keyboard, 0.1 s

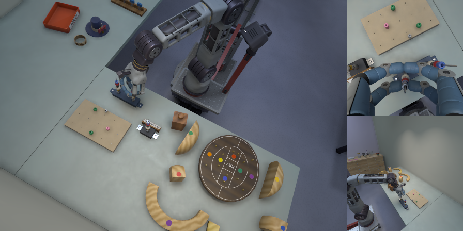R -88 859 488, -31 92 -23, -60 0 80, 0, tips 18 -8 130, 18 5 130, -18 11 130, -18 -12 131. Base. Camera 1781, 11 91 41, 99 -12 0

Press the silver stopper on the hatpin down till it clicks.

> f1 s1
